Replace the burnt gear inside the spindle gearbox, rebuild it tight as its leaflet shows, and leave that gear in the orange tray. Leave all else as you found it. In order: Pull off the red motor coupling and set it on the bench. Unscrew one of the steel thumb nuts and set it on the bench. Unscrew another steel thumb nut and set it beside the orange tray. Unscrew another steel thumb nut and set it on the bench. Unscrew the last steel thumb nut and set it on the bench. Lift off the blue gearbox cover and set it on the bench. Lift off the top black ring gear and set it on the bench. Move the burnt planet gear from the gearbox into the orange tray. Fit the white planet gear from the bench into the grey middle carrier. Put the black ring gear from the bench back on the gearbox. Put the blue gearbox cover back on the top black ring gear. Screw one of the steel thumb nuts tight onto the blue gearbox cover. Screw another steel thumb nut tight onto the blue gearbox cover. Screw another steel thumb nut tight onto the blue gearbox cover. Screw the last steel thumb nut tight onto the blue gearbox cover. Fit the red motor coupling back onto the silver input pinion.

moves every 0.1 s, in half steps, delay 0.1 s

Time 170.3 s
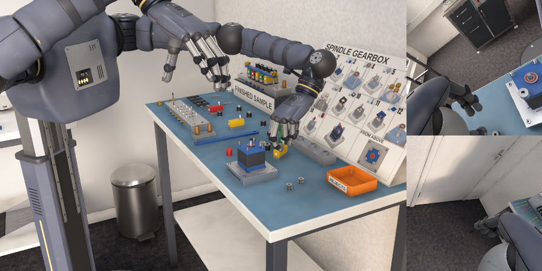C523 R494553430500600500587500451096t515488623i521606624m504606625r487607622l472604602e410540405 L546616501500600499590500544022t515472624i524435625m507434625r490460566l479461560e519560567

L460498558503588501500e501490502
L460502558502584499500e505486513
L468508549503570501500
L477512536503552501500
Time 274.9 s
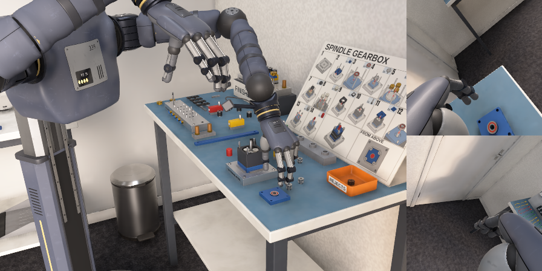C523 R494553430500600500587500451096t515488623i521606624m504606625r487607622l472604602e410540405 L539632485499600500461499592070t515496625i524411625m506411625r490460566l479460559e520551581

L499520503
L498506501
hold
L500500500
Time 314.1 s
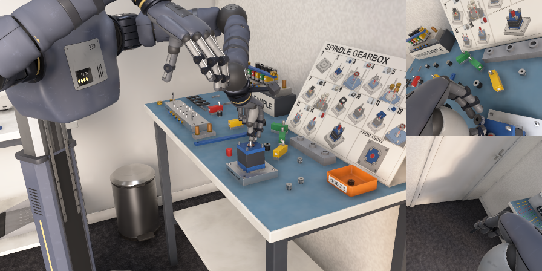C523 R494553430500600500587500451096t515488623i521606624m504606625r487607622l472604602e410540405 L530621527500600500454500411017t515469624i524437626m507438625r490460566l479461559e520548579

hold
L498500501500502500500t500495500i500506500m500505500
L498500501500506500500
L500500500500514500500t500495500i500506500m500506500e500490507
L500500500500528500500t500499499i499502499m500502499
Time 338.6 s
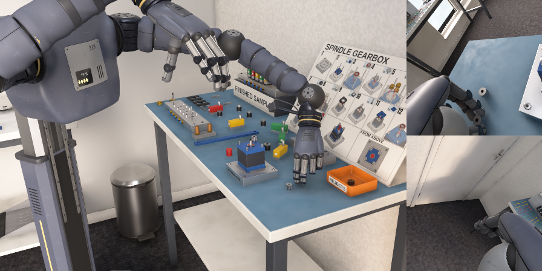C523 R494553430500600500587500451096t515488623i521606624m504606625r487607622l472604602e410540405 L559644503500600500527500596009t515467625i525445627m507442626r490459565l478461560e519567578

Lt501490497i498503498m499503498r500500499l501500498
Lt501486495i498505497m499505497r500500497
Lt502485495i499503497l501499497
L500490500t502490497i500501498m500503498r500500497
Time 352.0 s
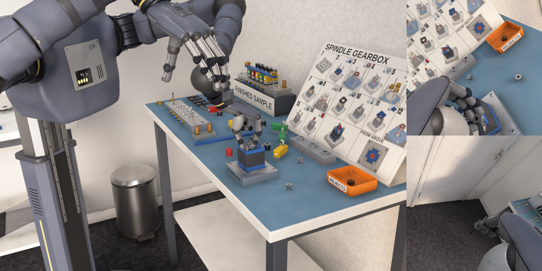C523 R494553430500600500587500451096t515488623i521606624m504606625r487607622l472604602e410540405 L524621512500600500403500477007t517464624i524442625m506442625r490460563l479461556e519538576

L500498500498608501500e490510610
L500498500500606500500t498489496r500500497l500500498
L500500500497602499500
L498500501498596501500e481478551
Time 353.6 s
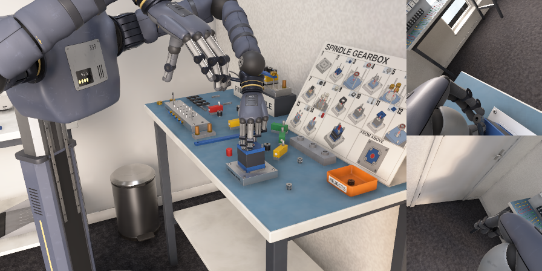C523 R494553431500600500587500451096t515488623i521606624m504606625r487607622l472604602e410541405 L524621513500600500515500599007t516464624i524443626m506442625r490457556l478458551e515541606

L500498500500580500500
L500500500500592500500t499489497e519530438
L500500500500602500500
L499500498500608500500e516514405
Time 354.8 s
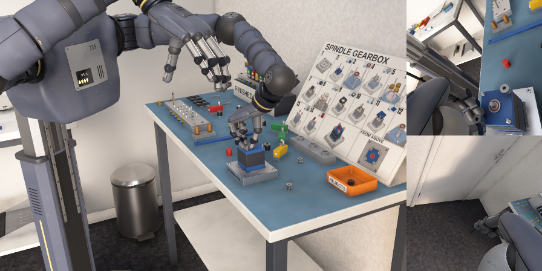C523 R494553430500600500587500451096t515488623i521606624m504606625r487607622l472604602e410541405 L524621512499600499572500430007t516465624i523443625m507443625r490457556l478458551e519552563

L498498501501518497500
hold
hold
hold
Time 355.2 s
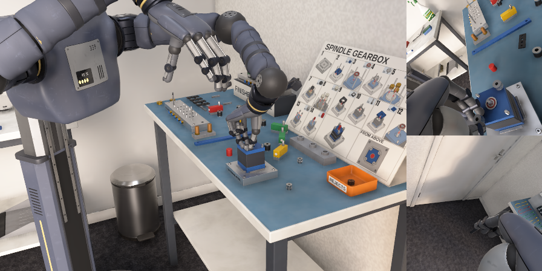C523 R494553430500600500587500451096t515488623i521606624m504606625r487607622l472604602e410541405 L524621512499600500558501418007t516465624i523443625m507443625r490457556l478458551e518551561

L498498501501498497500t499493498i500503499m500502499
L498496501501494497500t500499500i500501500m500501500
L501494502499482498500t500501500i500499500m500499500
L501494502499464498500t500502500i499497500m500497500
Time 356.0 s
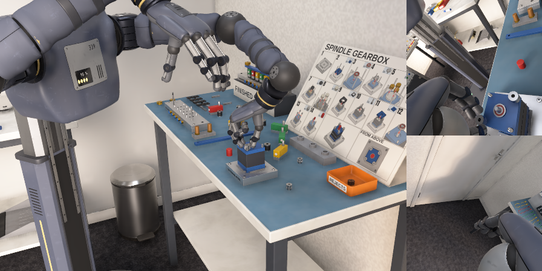C523 R494553430500600500587500451096t515488623i521606624m504606625r487607622l472604602e410540405 L524620512500600501594500465016t516469625i523438626m507438625r490457556l478458551e519552567

Re501498502 L500500504499392498500t499500500i501499500r500501503l500501503e503498593
L499500503500392500500r500502506l501502506
L499498503500392500500r500501504l500501504e490490598
L500500500499392498500r500500504l500500503
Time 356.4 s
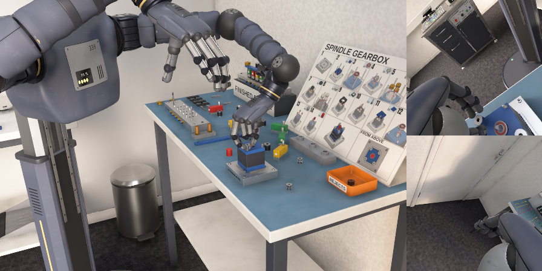C523 R494553430500600500587500451096t515488623i521606624m504606625r487607622l472604602e410540405 L524620512500600501590500544017t515469625i524437626m507438625r490459561l479460556e520552586

L499500503499396498500r500500502l500500502e481478586
L499500503497402499500r500500502
L498500501497418499500r500500502e482458545
L497498499499436498500r500500502l500500501
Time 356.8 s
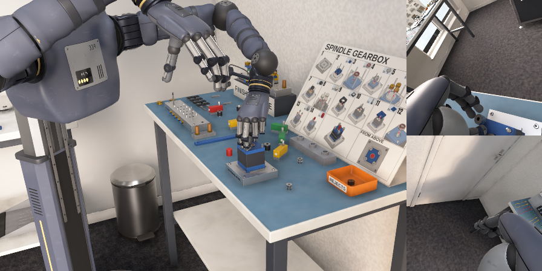C523 R494553431500600500587500451096t515488623i521606624m504606625r487607622l472604602e410540405 L524621513500600501534499594017t515469625i524437626m507438625r490459564l478460558e516547605

L499498498499446498500r500501501
L499500498500450500500
L498500501500452500500l501501501e495458491
L497500502500454500500e497482502
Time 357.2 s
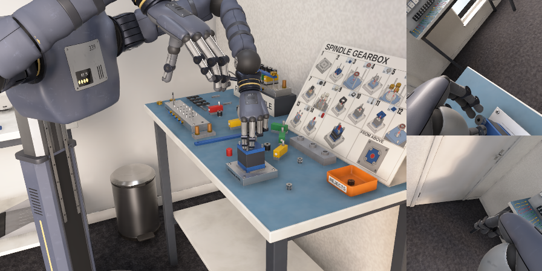C523 R494553430500600500587500451096t515488623i521606624m504606625r487607622l472604602e410540405 L524620512500600501494499600017t515469625i524437626m507438625r490460566l478460559e514537607

L496500500500454500500e500514512
L500500500500454500500e502538515
L502500499500452500500e503550517
L503500501500436500500
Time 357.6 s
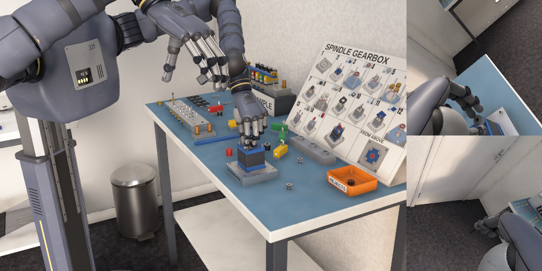C523 R494553430500600500587500451096t515488623i521606624m504606625r487607622l472604602e410540405 L524620513500600501460499592017t515469625i524437626m507438625r490460566l479461560e514538608

L500500500500416500500
L499498498499404498500
L500500496502398499500
L500500496502394499500e524510403
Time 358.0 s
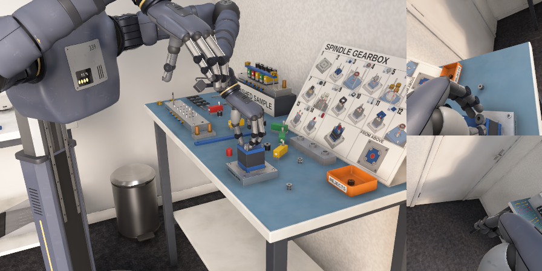C523 R494553431500600500587500451096t515488623i521606624m504606625r487607622l472604602e410540405 L524620513500600500413500549017t515469625i524437626m507438625r490460566l479461560e516547604

L499500498502392499500
L500502500503392501500
Re500502500 L498504501503392501500e503518403
Re500502500 L497504499503392501500e497486404
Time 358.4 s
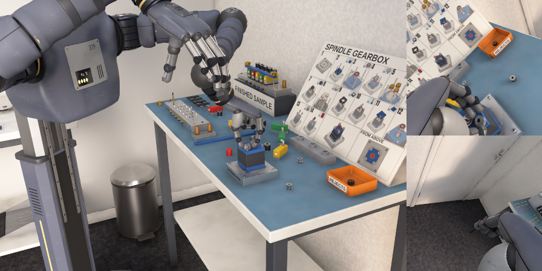C523 R494553430500600500587500451096t515488623i521606624m504606625r487607622l472604602e410540405 L524620512500600499405499470017t515469625i524437626m507438625r490460566l479461560e520551583

L499504498503394501500e489454407
L499502498503412501500e487454426
L499500498503440501500e489468453
L500500500501468502500
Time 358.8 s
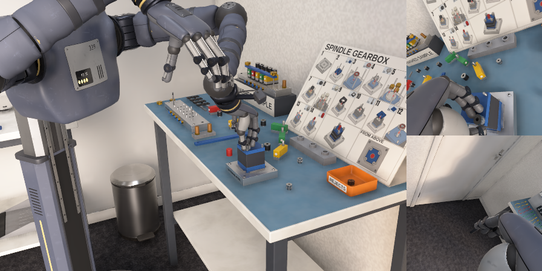C523 R494553430500600500587500451096t515488623i521606624m504606625r487607622l472604602e410540405 L524621512500600500447500415017t515469625i524437626m507438625r490460566l479461560e519545565

L501500502501488502500
hold
L498500501500500500500
hold
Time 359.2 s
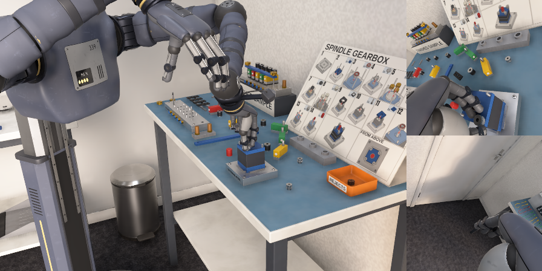C523 R494553431500600500587500451096t515488623i521606624m504606625r487607622l472604602e410540405 L524621512500600500456500410017t515469625i524437626m507438625r490460566l479461560e518544562

Lt500498500i500502500m500501500
Lt500493500i500507500m500506500
L501500502500504500500
L500500500500510500500t500498499i500507499m500506499
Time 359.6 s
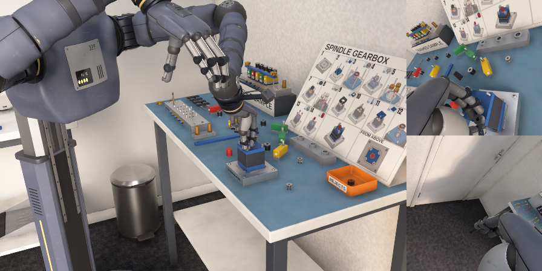C523 R494553430500600500587500451096t515488623i521606624m504606625r487607622l472604602e410540405 L524621512500600500455500410011t515466625i524441626m507441626r490460566l479461560e518544562

L500500500500520500500t500495498i499503499m500502499e499488503
L500502500498548501500t501490497i499504498m499503498r500500499l500500499
L500500500498582501500t501485496i498506498m499504498r500500497l500500497
L500500500500600500500m499505498l501500497e504468554
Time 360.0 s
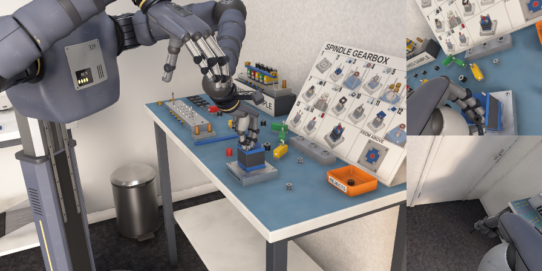C523 R494553430500600500587500451096t515488623i521606624m504606625r487607622l472604602e410540405 L524621512500600500432500427008t515466625i524442626m506442625r490460565l479461559e518541564

L501500502500606500500i498507498r500500497
L501500502500608500500r500500497l501499497e501474581
L499500503498608501500
L499500503498606501500r500500497l500500498e494510608
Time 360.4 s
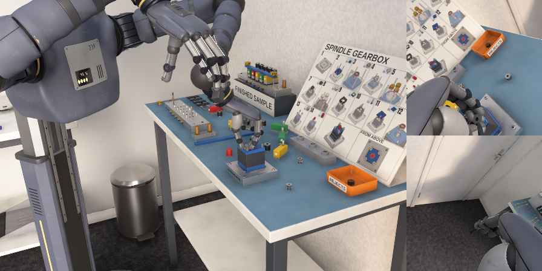C523 R494553430500600500587500451096t515488623i521606624m504606625r487607622l472604602e410540405 L524621512500600501400500499007t515465625i523442626m506443625r491460561l480461555e518536578

L498500501498604501500r500500497l500500498e490532617
L501500502498598501500
L501500502498594501500
L500500500498586501500i499508497r499499498l500499498
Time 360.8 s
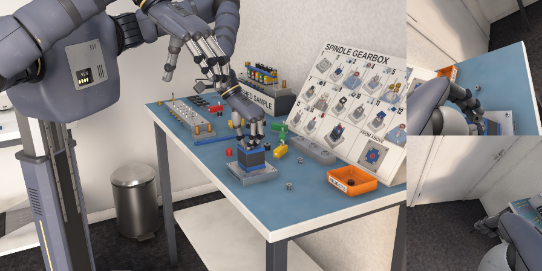C523 R494553431500600500587500451096t515488623i521606624m504606625r487607622l472604602e410540405 L524621513500600501428499570007t515464625i524442626m506442625r491460558l479460553e516539600

L500500500498564501500
L500500500498546501500e494466497
L500500500498540501500m500506497r500498499l500499499
L500500500500538500500e497468483
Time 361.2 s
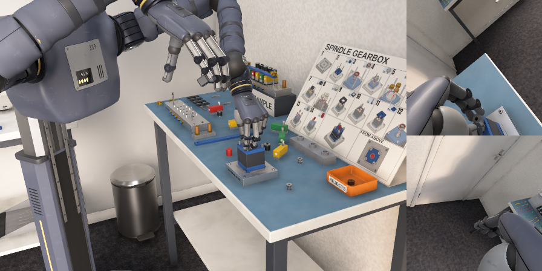C523 R494553430500600500587500451096t515488623i521606624m504606625r487607622l472604602e410540405 L524622513500600500468500595006t514464625i524443626m506442626r490459557l479459551e514533605

L500500500500536500500e500494493
L502500499500540500500e505536516
L500500500500546500500e507570528
L500500500500550500500
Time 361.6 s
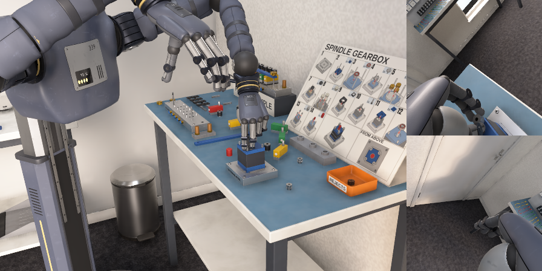C523 R494553430500600500587500451096t515488623i521606624m504606625r487607622l472604602e410540405 L524622513500600501497499600007t514465625i524443626m506443625r490458556l478459551e514533604

L500500500500550500500
L500500500500556500500
L500500500500574500500
L500500500498590501500
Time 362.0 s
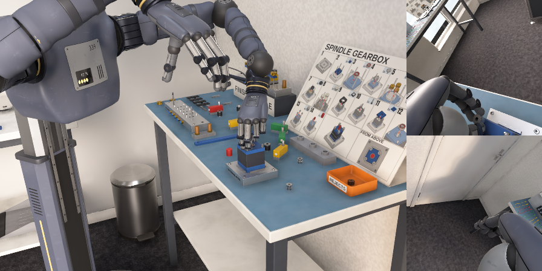C523 R494553430500600500587500451096t515488623i521606624m504606625r487607622l472604602e410540405 L524622513500600501538499592007t514464625i524443626m506443625r490458556l478459551e516546606

L500500500498598501500e519528429
L500500500500604500500
L499500498500608500500e513508400
L499500498500608500500
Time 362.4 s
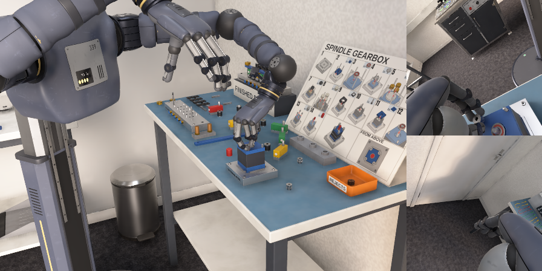C523 R494553430500600500587500451096t515488623i521606624m504606625r487607622l472604602e410540405 L524622512500600500592500540007t514464625i524443626m506443625r490458556l478459551e519553591

L497500499502608499500e501498402
L498500501501610497500m501504499r500499500
L498500501501610497500e492492423
L498500501502604499500
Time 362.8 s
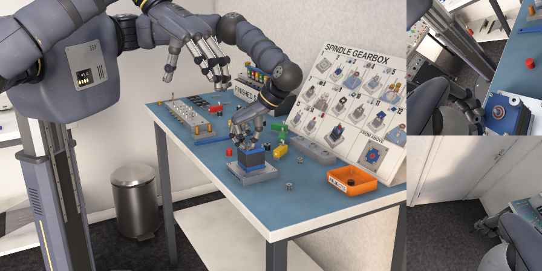C523 R494553430500600500587500451096t515488623i521606624m504606625r487607622l472604602e410540405 L524622512499600499591500460007t515465625i524443626m506443625r490457556l478459551e520553571

L498500501502580499500
L498500501501552497500e496490477
L501500502501526497500
hold
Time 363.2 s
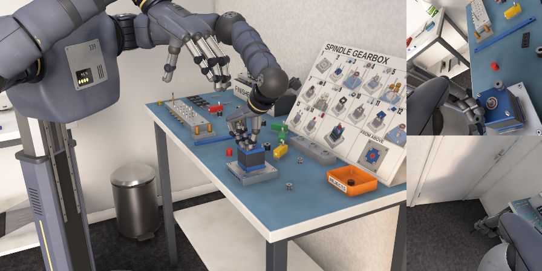C523 R494553430500600500587500451096t515488623i521606624m504606625r487607622l472604602e410540405 L524622512499600500559500419007t515465625i524443626m507443626r490457556l478459551e518552562

L499500503501502497500
hold
hold
L501498502500498500500t501489496i498505498m499503498
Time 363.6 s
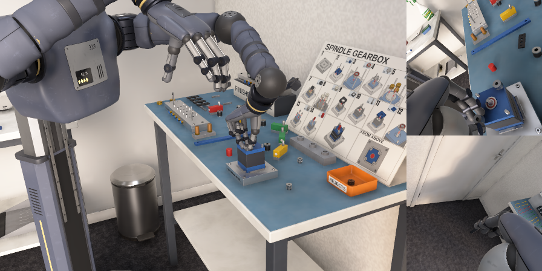C523 R494553430500600500587500451096t515488623i521606624m504606625r487607622l472604602e410540405 L524622512500600500557500418007t515465625i524443626m507443626r490457556l478459551e518551561

L501496502500494500500t500496499i499502499m500501499
L498494501502482499500t500501500i500499500m500499500
L498494501502464499500t501502500i501498500m501498500
L501494502500434500500t501503500i500497500m500497500e507504531
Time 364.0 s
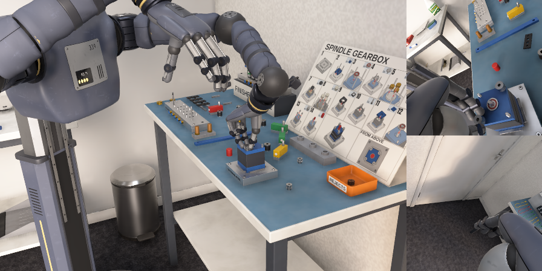C523 R494553430500600500587500451096t515488623i521606624m504606625r487607622l472604602e410540405 L524621512500600501566501425010t514467625i524442626m507442626r490457556l478459551e518551562

L501496502499408498500t501504500i500496500m500496500
L501498502499396498500i500496500r500501502l501502502e510504568
L499502503498392501500t500501500r500502506l500502505
L501500502498392501500i500499500r500501504l500501504e503500593
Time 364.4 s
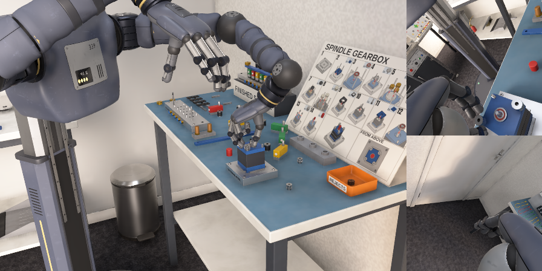C523 R494553430500600500587500451096t515488623i521606624m504606625r487607622l472604602e410540405 L524620512501600501599499484018t515471625i524437626m507438626r490458557l479460552e520553571

L501498502498392501500r500501502l500501503
Re500502500 L498498501499392498500r500500502l500500502e490488601
L498500501499394498500t500499500
L498498501497398499500r500500502l501500502e481476583
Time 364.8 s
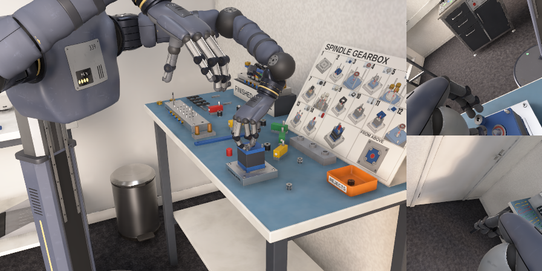C523 R494553430500600500587500451096t515488623i521606624m504606625r487607622l472604602e410540405 L524621513501600501579499562018t515470625i524437626m507437626r490459562l478461556e519552592

L498498501497402499500r500500502
L498500501497418499500l500500502
L497500499497438499500r500500502l500500502e488462523
L499500498500446500500e491440501
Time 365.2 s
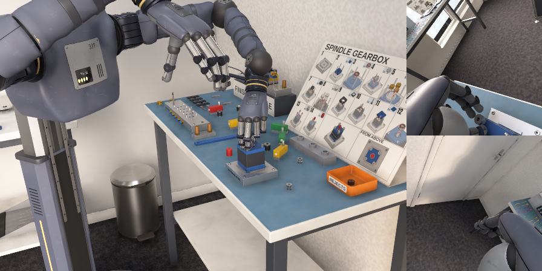C523 R494553431500600500587500451096t515488623i521606624m504606625r487607622l472604602e410540405 L524621513500600500523500597017t515469625i524437626m507437626r490459564l479461558e515546607

L499500498500448500500
L498498501500452500500r500501501e493446488
L497498502500456500500e496472493
L497500502500456500500e500510507
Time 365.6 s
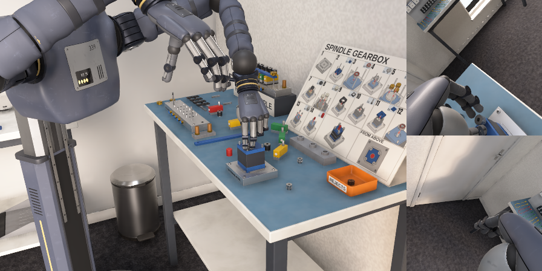C523 R494553430500600500587500451096t515488623i521606624m504606625r487607622l472604602e410540405 L524620513500600500485500599017t515469625i524437626m507437626r490460566l479461560e514534606

L499500498500456500500e503540517
L502500499500454500500e504550519
L502502499500438500500e507568508
L500500500500414500500
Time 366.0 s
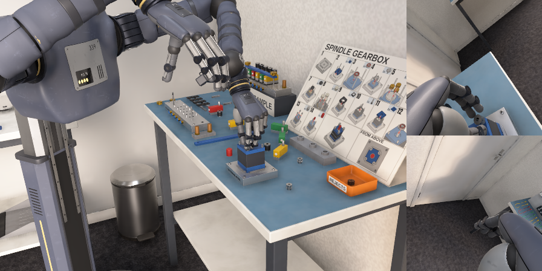C523 R494553431500600500587500451096t515488623i521606624m504606625r487607622l472604602e410540405 L524621513499600501452499588017t515469625i524437626m507437626r490460566l479461560e514540608

L500498500502400499500
L501498497501394497500
L500500496502392499500
L498502497502392499500e518510392
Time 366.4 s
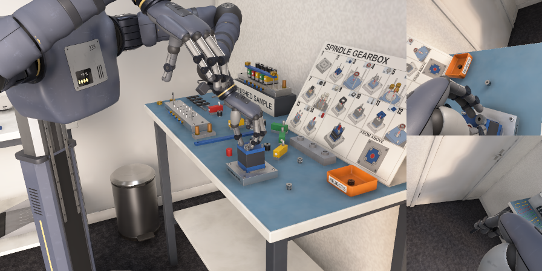C523 R494553431500600500587500451096t515488623i521606624m504606625r487607622l472604602e410540405 L524620513500600499405500530017t515469625i524437626m507437626r490460566l479461560e518549599

L499502498502394499500e510506394
L500500500503394501500e502512401
Re497496499 L498502501504392502500e497488407
L497506499503392501500e490458408
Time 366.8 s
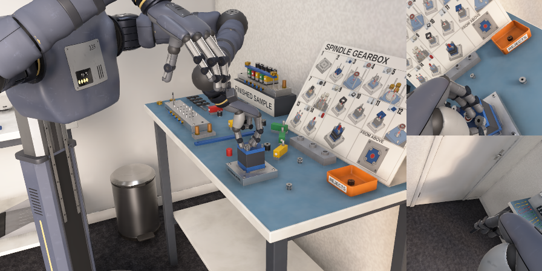C523 R494553430500600500587500451096t515488623i521606624m504606625r487607622l472604602e410540405 L524620512500600499413499451017t515469625i524437626m507437626r490460566l479461560e520552578

L499504498503412501500e487454426
L499500498503440501500e489466453
L498500501501466502500
Le498494492
